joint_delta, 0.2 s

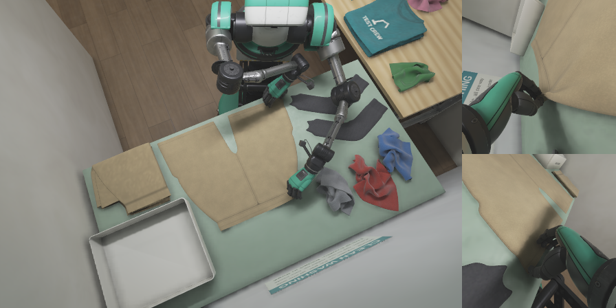R joints 118 -7 -100 115 -89 113 -8, 314 53 16, 2 -3 -100, 61 -79 3, 56, tips 15 12 124, 21 83 126, 4 82 126, -13 82 121, -27 84 110. L joints 79 28 -48 71 61 -57 -39, 749 131 41, 42 13 -90, -49 87 -10, 0, tips 16 -46 121, 18 -59 125, 4 -55 124, -12 -52 122, -27 -53 109. Torso joints 135. Base. Camera 940 -112 1206, -29 -3 -96, -4 100 -2

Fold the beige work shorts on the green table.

R498500496501497498501480t501518498i500491499m500495499r500494500l500495500 L501499500499500500499500t503476487i501519492m501507497r500500500l500500500 B500500500
